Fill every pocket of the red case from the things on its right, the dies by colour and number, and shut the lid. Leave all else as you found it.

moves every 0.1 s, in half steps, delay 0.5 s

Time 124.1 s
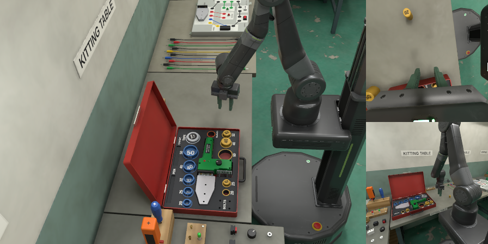C546 R519777538499600499595500468036e553633520

R502524558
R499524530
R499516512
R500506504502500500500
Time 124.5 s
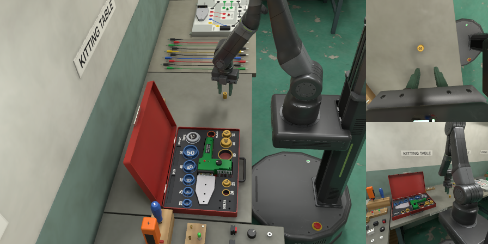C546 R521778562500600499594500467036e551635534

hold
R500500500
hold
hold
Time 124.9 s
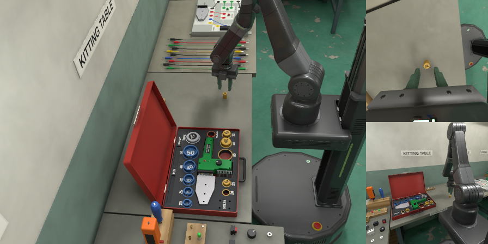C546 R522783573500600499594500467036e546639544

R502506498
R502514498
R500524498
R500528496
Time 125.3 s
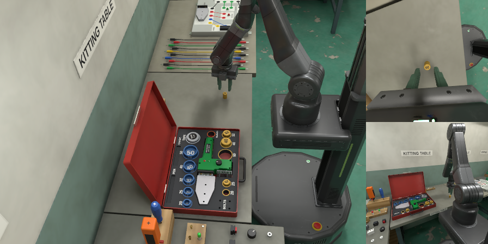C546 R522783574500600500594500467036e545640545

R502526498
R502518498
R502510498
hold
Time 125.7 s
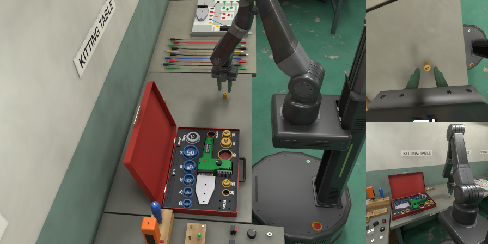C546 R522785573500600500594500467036e544641545

hold
R502498500
R502498500500500500476
hold
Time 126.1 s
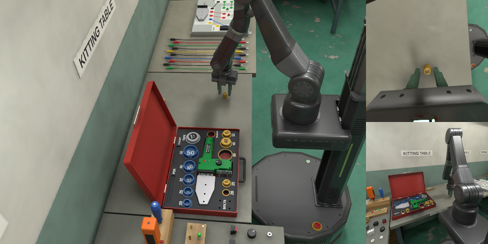C546 R521791573500600500594500467036e539645547

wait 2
R500496500
R500484500
R502470496
R501448488500500500490
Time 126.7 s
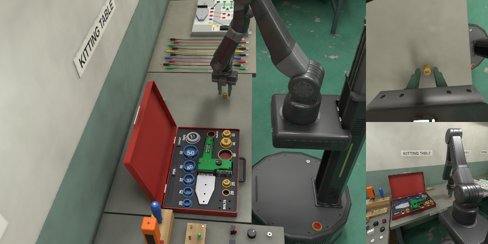C546 R522791573500600500594500467023e538645548

R499434476
R499434450
R498446426
R494464408
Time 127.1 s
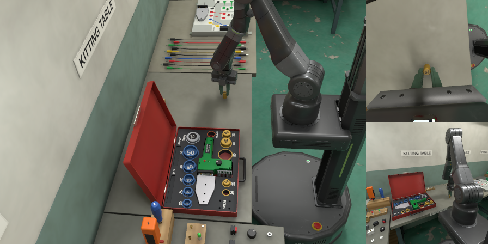C546 R521790573500600500594500467019e540644547

R493482398
R493494392
R493498392
R493500392498498500500
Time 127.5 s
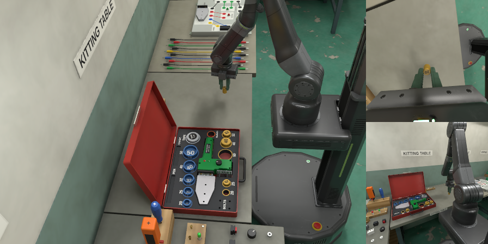C546 R521777568500600500594500467018e551636539

R493500392
R493500392
R493500392
R493502392
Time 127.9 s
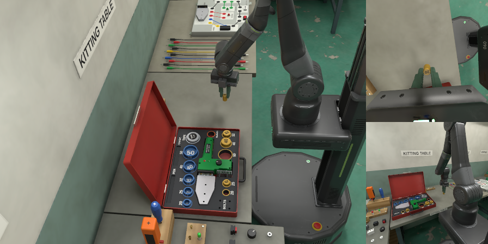C546 R520772546500600501594500467018e558632526

R493502392
R493500392498498500500
R491500394
R491500394
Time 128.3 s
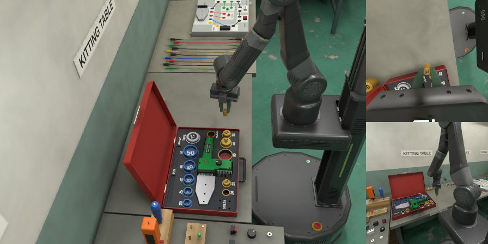C546 R518772523500600501595500468018e559631514

R491500392
R493500392
R493502392
R493502392
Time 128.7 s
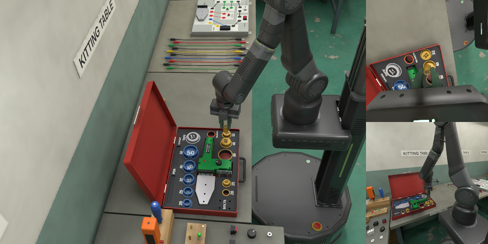C546 R516772500500600500595500468018e560632504

R491502394500498500500
R493504396
R493510398
R495522412
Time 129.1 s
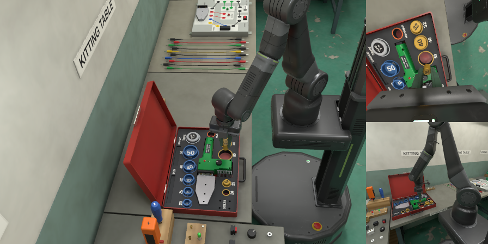C546 R515772477500600500595500469018e561635493

R495532430
R496534460
R498530484
R500516498
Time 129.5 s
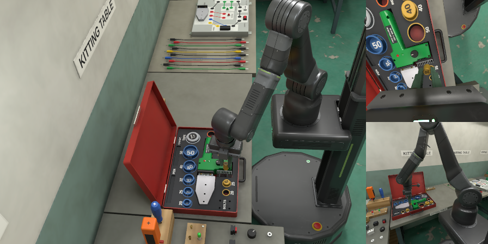C546 R513773453500600501595501469018e560639481

hold
hold
hold
R500500502
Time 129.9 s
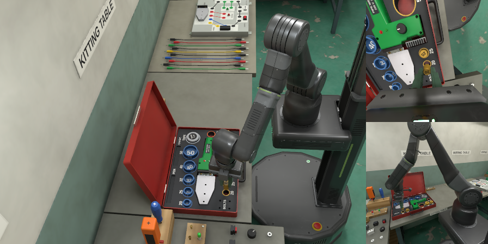C546 R512779438500600501595500469018e557646470

hold
R500500504
hold
hold
hold
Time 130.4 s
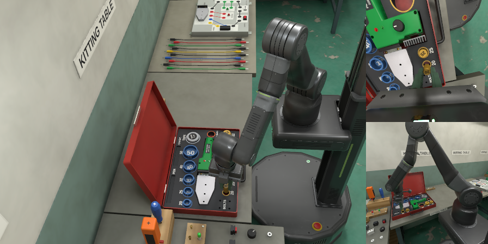C546 R512781437500600501595500469018e556647469

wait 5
R502508502
R502518502
R502524502
R502528502
R500526502498500500500
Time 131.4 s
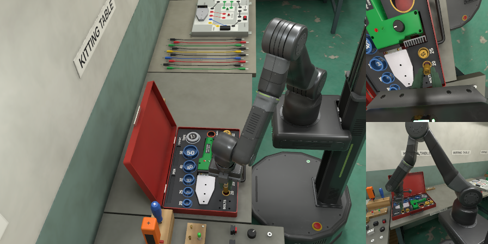C546 R511781438500600501595500469018e556648469

R500520502
R502512502
R502504502
hold
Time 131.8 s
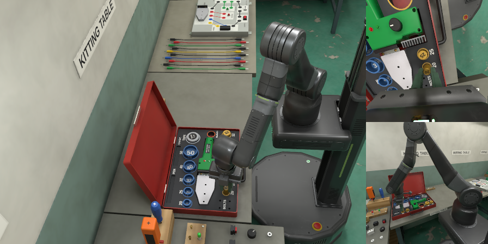C546 R512786438500600501595500469018e554649467

hold
hold
hold
R502496502
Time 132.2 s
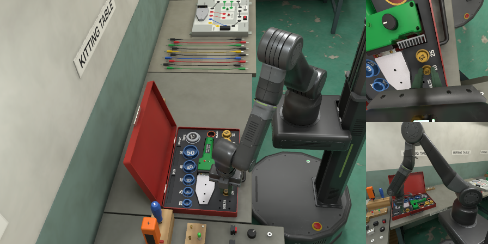C546 R512790438500600500595500469018e552652464

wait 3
R500500500500500500510
R500500502500500500508
R500498502
hold
R502490502
R502476502
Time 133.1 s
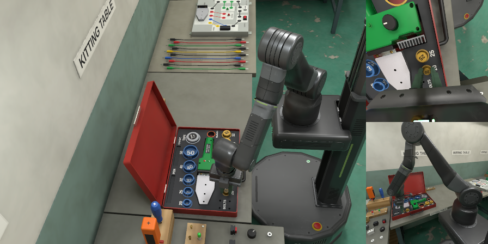C546 R512789438500600500595500469018e552652464

R499462510
R493450527
R485452552
R476464579
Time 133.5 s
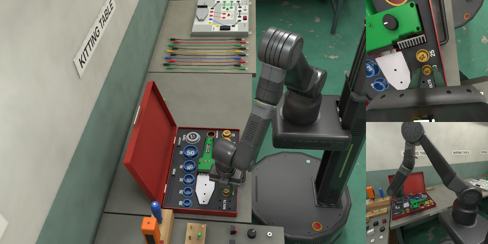C546 R512789438500600500595500469026e552652464

R470478598
R469490604
R471496606
R469498606
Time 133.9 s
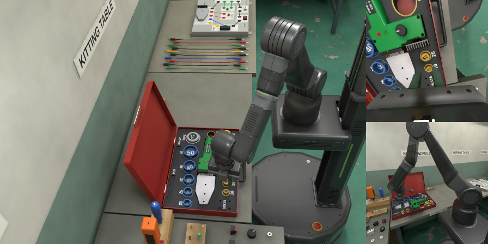C546 R511781442500600500595500469026e555647470

R469500606
R469500606
R469498606
R469498608
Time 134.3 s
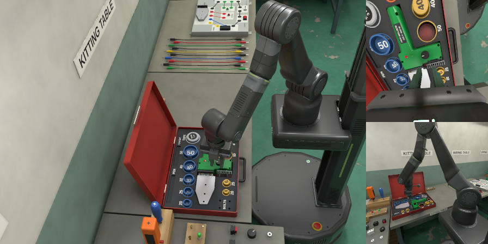C546 R504777462500600499595500469026e553642482

R469500608
R469500606
R469500606
R467498606
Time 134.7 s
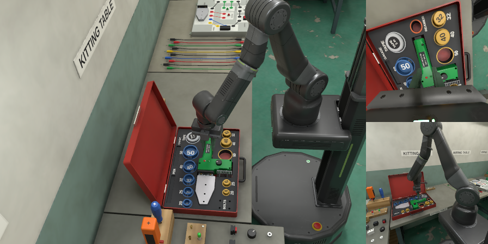C546 R497777485500600499595500469026e547640493

R463500603
R456500599
R448500596
R440498593
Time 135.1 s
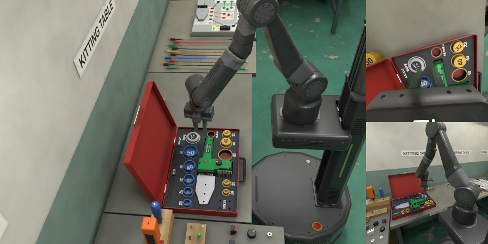C546 R490777508500600499595500469026e542641505

R433498586
R428500580
R423500575
R421500573
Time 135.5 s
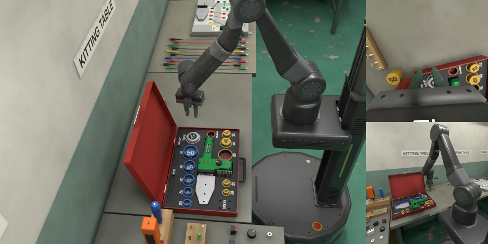C546 R481777531500600499595500469026e535643517

R423502567
R428504562
R445506548
R465508530
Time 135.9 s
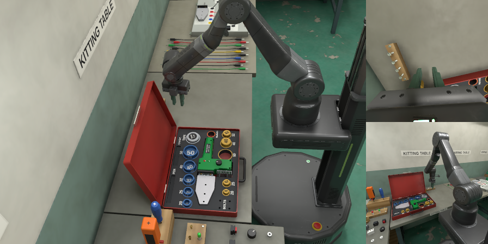C546 R466777549500600499595500469026e527650527

R481508514
R493504507
R498500502
R500498500
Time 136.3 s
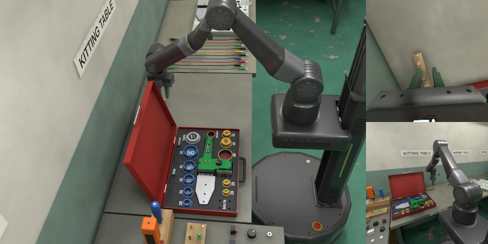C546 R449778564500600499595499469026e517660535

R500498500500498500500
hold
hold
R504506498
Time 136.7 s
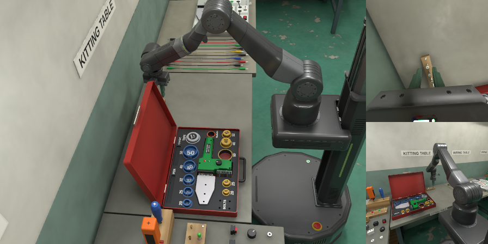C546 R445780567500600500595500469026e513665537

R504514496
R504524496
R504528498
R502526498
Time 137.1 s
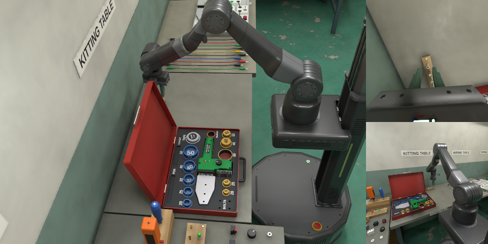C546 R445779567500600500595500470026e513665537

R502518500
R502508500
hold
hold
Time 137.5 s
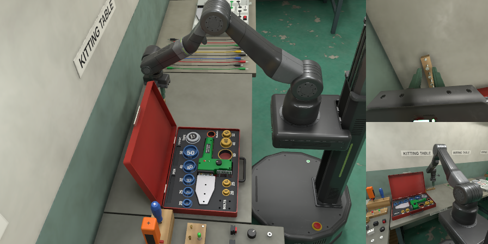C546 R446784566500600500595500470026e512666537

hold
hold
R502498498
hold
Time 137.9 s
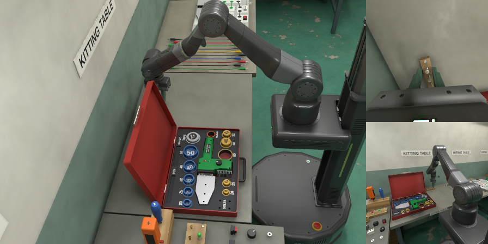C546 R446787566500600500595500470026e510668538

R504498498
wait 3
R500498500500502502474
hold
R502498500500500500500
hold
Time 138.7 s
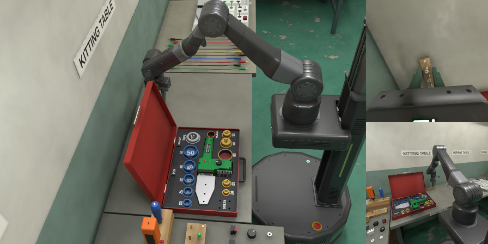C546 R446787566500600500595500470026e511668537

hold
hold
R502492500
R502476500
R504456498
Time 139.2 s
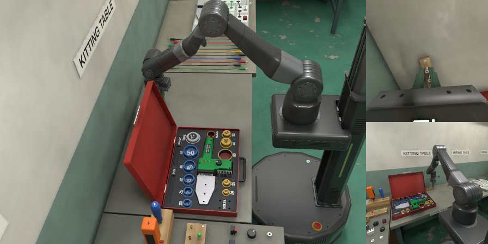C546 R446787566500600500595500469009e511668538

R509438493
R526436479
R548444461
R567462445
R577478433
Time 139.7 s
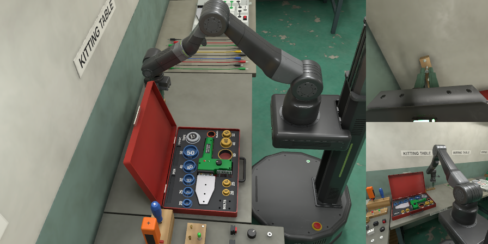C546 R446785566500600500595500470009e511667537

R583490429
R584496425
R580498421
R573498416
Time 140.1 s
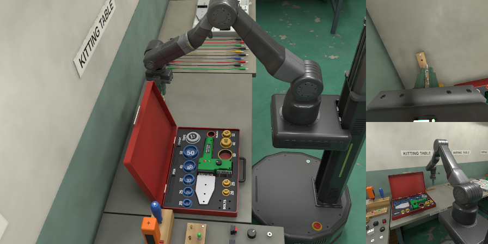C546 R451772562499600500595500470009e520657534

R565500411
R558500405
R550498402
R544498399
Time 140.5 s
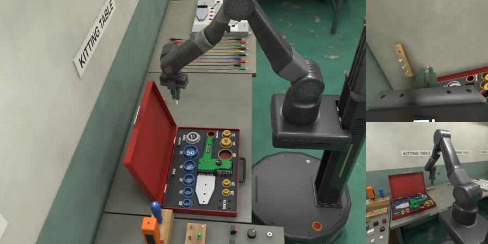C546 R469770546499600500595501470009e532646526

R537500395
R531498394
R529498392
R531500392
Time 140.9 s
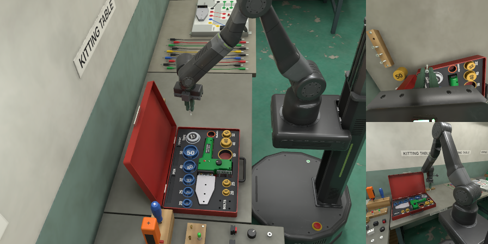C546 R483770527500600500595500470008e541640516

R531500394
R529498394
R527498395
R529500394
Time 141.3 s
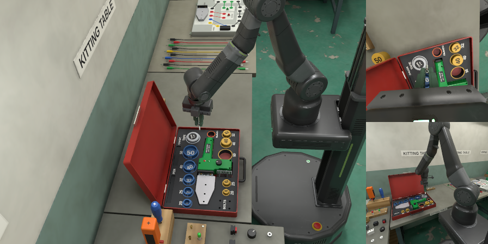C546 R491770504500600500595500470008e547637506

R529500394
R529498394
R529498394
R529500394
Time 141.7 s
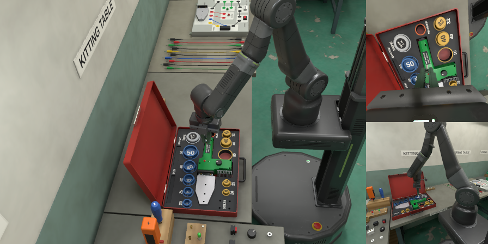C546 R497770481500600500595501470008e552638495

R529500394
R529504394
R528514402
R523528417
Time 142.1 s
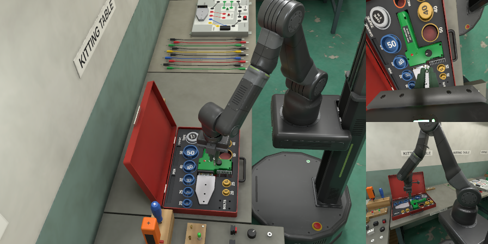C546 R503770458500600500595501470008e556639484

R518534442
R509534471
R503524492
R500512500
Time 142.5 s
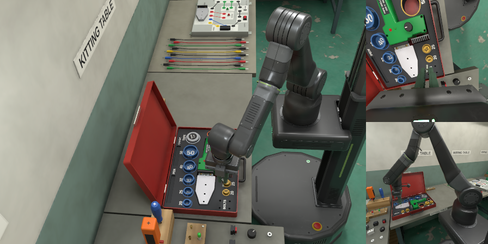C546 R510770434500600500595501470008e559644473

hold
hold
hold
hold
